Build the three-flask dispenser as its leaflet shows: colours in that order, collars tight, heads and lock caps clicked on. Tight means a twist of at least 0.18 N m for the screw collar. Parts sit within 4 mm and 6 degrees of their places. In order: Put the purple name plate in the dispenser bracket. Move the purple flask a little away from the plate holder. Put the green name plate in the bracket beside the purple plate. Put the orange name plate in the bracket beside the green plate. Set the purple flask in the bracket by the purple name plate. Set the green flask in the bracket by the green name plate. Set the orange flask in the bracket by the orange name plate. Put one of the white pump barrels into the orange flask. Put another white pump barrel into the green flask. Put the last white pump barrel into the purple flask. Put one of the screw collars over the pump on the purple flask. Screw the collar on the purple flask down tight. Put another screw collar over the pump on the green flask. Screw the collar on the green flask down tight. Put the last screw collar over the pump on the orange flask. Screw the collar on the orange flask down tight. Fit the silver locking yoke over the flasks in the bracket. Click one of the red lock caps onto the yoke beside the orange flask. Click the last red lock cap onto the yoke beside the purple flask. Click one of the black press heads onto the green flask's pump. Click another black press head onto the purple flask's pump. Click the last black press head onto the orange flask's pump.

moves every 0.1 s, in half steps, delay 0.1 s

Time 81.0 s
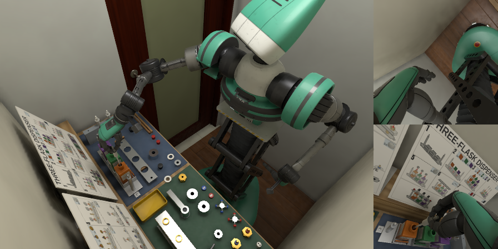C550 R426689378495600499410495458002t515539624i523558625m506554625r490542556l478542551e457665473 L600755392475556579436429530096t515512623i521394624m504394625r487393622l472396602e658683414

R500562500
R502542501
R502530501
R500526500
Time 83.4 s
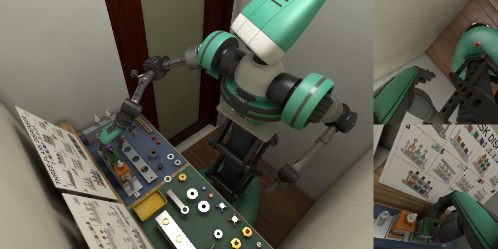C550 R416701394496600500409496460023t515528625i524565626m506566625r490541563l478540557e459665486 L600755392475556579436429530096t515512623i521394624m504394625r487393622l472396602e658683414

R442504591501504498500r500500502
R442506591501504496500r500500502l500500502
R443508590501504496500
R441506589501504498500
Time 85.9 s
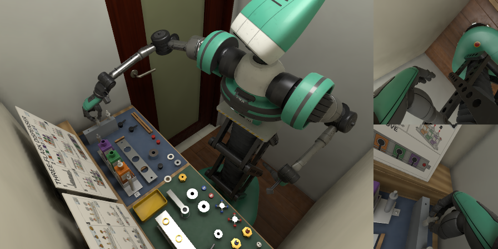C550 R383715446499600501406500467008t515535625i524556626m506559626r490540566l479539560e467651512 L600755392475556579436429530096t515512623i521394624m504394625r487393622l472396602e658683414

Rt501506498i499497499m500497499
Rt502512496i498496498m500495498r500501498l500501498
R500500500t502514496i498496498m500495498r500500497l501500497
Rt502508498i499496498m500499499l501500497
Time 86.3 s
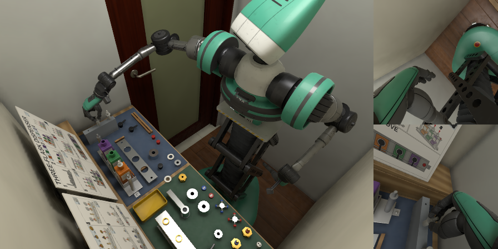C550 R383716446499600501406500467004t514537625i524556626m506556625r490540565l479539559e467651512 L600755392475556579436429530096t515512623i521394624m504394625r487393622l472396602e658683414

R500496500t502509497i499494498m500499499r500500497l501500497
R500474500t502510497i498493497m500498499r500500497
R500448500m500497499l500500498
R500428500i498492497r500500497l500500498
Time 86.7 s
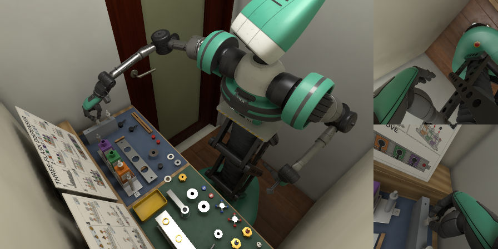C550 R383710446499600501406500466004t514538624i524557626m506556624r491540561l479539555e467649513 L600755392475556579436430530096t515512623i521394624m504394625r487393622l472396602e658683414

R500418500t502510497l500500498
R503414497t502512496i498491497r500500497l500501498
R505416491t502509497r499501498l500501498
R520426465500498500500
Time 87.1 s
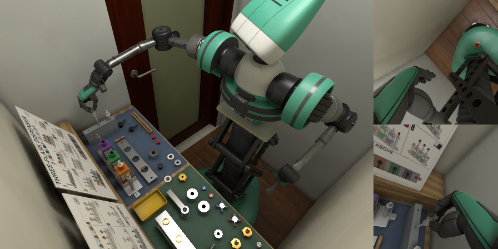C550 R383695446499600501406499467003t514538624i525557626m506556625r491540558l479540553e467646514 L600755392475556579436429530096t515512623i521394624m504394625r487393622l472396602e658683414

R537436437499496502500r500501499l500501499
R549448420499494502500t502510497r500501499l500501499
R554458413499494502500t503511496m500496498e482518468
R555468410499496502500t503513496i498491497r500501499l500501499e479516460
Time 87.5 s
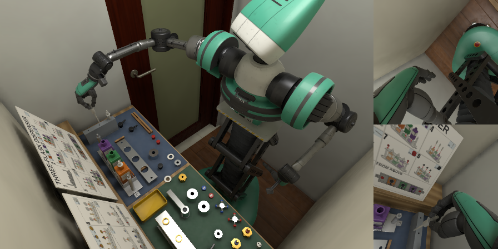C550 R391682432498600500407498464003t514538624i524556626m506556625r490541557l478541552e464649508 L600755392475556579436429530096t515512623i521394624m504394625r487393622l472396602e658683414

R553474409499496504500r500501499e478524451
R554480407497494503500e478526445
R556484408497494503500t503511496r499501499
R555490410499496502500t502508497i498493497m500498499
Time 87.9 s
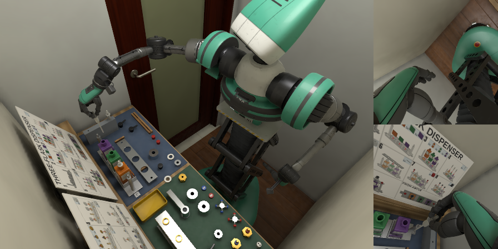C550 R404676409495600498408495460002t515539624i525556626m506556624r490542556l478542551e459653497 L600755392475556579436430530096t515512623i521394624m504394625r487393622l472396602e658683414

R554498413499496502500
R541508432
R528516455t503509497
R512512479
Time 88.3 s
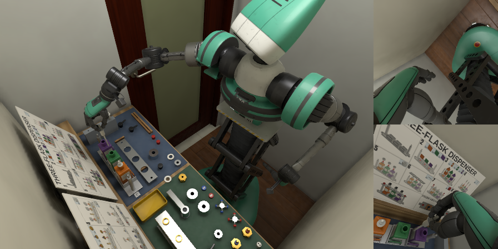C550 R413677394494600498409494459003t515538624i525556626m506556624r490543556l478542551e456658485 L600755392475556579436429530096t515512623i521394624m504394625r487393622l472396602e658683414

R504504495
R500500500
hold
R500500500
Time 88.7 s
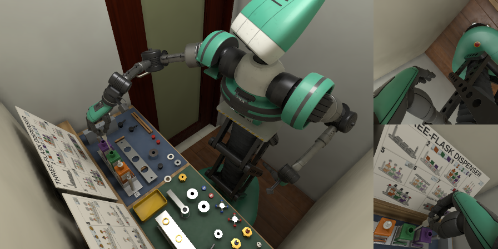C550 R413678394494600498409494459003t515538624i525556626m506556624r490543556l478542551e456658485 L600755392475556579436429530096t515512623i521394624m504394625r487393622l472396602e658683414

R502506501496498500500
R504516501494498500500
R503528503494500498500
R499538502496500499500
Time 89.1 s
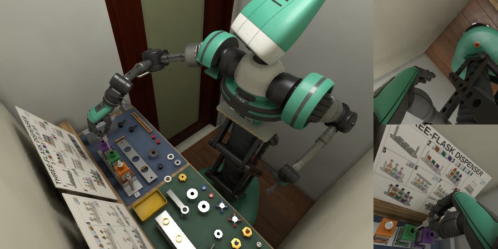C550 R414681394494600494410493458003t515538624i525556626m506556624r490543556l478542551e457659487 L600755392475556579436429530096t515512623i521394624m504394625r487393622l472396602e658683414

R500556500
R500570500
R500572500e507512511
R500562500
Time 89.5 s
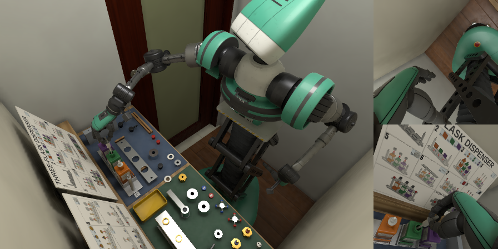C550 R414695394495600494410493458003t515538624i525556626m506556624r490543556l478542551e459662490 L600755392475556579436429530096t515512623i521394624m504394625r487393622l472396602e658683414

R500542500
R500528500
R500524500
R500526500
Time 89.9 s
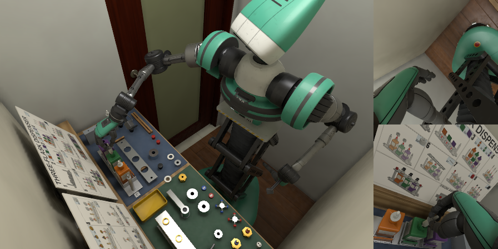C550 R414703394495600494410492458003t515538624i525556626m506556624r490543556l478542551e460664490 L600755392475556579436429530096t515512623i521394624m504394625r487393622l472396602e658683414

R500532500
R502534501
R502528501
R500520500
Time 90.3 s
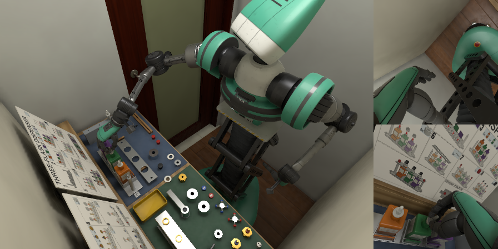C550 R414710394495600494410492458003t515538624i525556626m506556624r490543556l478542551e461666491 L600755392475556579436429530096t515512623i521394624m504394625r487393622l472396602e658683414

Rt503508498i497492497m500497499
hold
hold
Rt501505499i499496499m500499500
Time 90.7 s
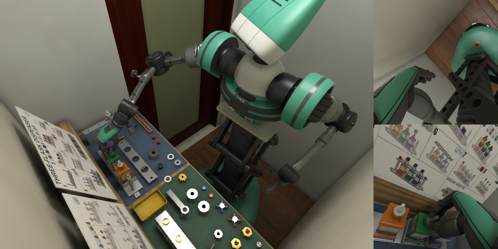C550 R414710394495600494410492458003t515538624i524556626m506556624r490543556l478542551e461667491 L600755392475556579436429530096t515512623i521394624m504394625r487393622l472396602e658683414

R500500500500498500500t500501500i501500500m500501500
Rt500499500i501501500
R500500500500500500500t500498500i500501500m500502500
R501500498500502500500t500498500i500502500m500503500
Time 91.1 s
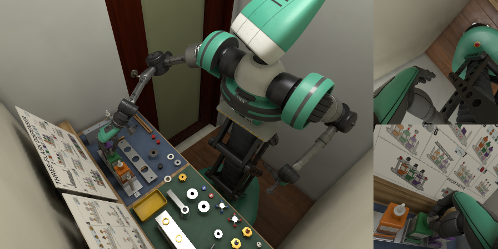C550 R414710394495600494410492457007t515536625i525558626m506557625r490543556l478542551e461666491 L600755392475556579436429530096t515512623i521394624m504394625r487393622l472396602e658683414

R501494498t500497500i500502500m500503500
R500476500t500491499i500509499m500509500r500500503l500499503
R499458504t500493499i499507499m500507500r500499503
R494458521500502500500t500495500m500504501r500498507l501498506
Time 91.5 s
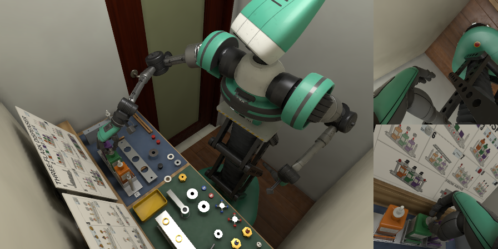C550 R414706394494600494410492458020t515530624i524565625m506565625r490542558l478541553e460665491 L600755392475556579436429530096t515512623i521394624m504394625r487393622l472396602e658683414

R486466542503504499500i499501500r500499504l500499503
R477480568503506499500l500500503
R470494587501510496500r500500502l500500502
R468502597501512496500
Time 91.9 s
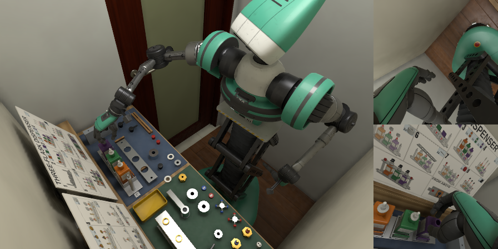C550 R409701407495600495408494462022t515528624i524566625m506565626r490541562l478540557e462659501 L600755392475556579436429530096t515512623i521394624m504394625r487393622l472396602e658683414

R467506599503514497500r500500502
R468506597503514497500r500500502l501500501
R469506595503514497500
R468508597505514498500
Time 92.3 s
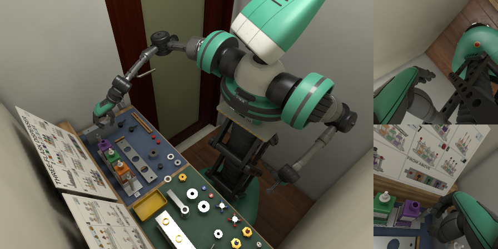C550 R403703429497600497404496472022t515528624i523566625m506565626r490541565l478540559e467648513 L600755392475556579436429530096t515512623i521394624m504394625r487393622l472396602e658683414

R468510597505514498500r500499501l500499501
R469510595503512497500
R469510589503510497500
R476506570503508499500l501500500
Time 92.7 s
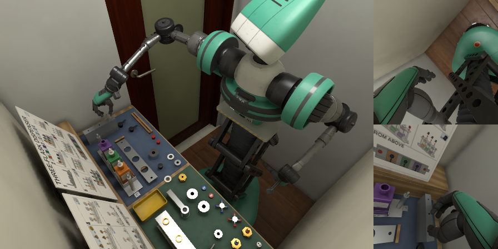C550 R396705451499600500402499481022t515528624i523566625m506565626r490540566l478539560e472637520 L600755392475556579436429530096t515512623i521394624m504394625r487393622l472396602e658683414

R484504549
R493502525500502500500
hold
hold
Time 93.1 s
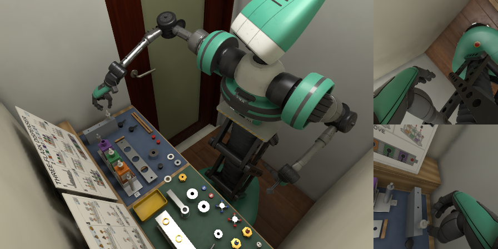C550 R394706456499600500402499483022t515528624i523566625m506565626r490540566l479539559e474634522 L600755392475556579436429530096t515512623i521394624m504394625r487393622l472396602e658683414

hold
hold
R498520499
R498540499501500498500t500503500i500498500m500497500
R501546498t500505500i500496500m500494500
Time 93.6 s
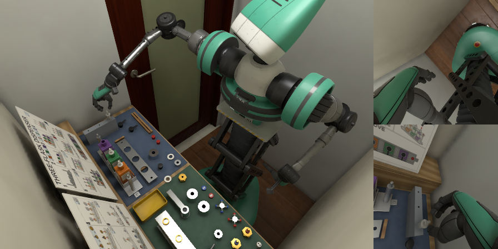C550 R394711456500600501402500483020t515530624i523565625m506564626r490540566l479539559e473636521 L601755392475556579436429530096t515512623i521394624m504394625r487393622l472396602e658683414

R500538500t500505500i500496500
R500524500t500505500i500496500m500494500
Rt500505500i500496500m500494500
Rt500505500i500496500m500494500
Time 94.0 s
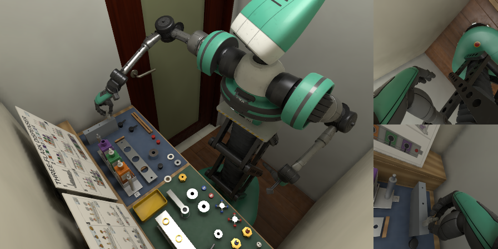C550 R394715456500600501402500483009t515535625i524560625m506557626r490540566l479539559e472638520 L600755392475556579436429530096t515512623i521394624m504394625r487393622l472396602e658683414

Rt500499500i500495500m500494500
Ri500495500m500500499
Ri500495500
Ri500495500
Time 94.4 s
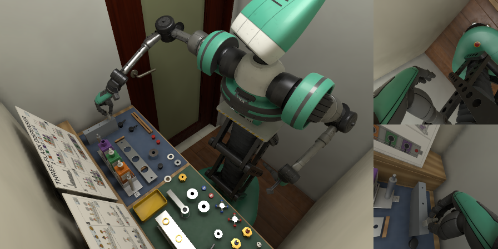C550 R394715456500600501402500483007t515533625i524555626m506555625r490540566l479539559e472638520 L600755392475556579436429530096t515512623i521394624m504394625r487393622l472396602e658683414

Rt501506498i500499499m500497499
Rt501511497i499498498m500494498r500501498l500500498
Rt501510498m500495499r500500497
Rt501509498i499496499l501500497
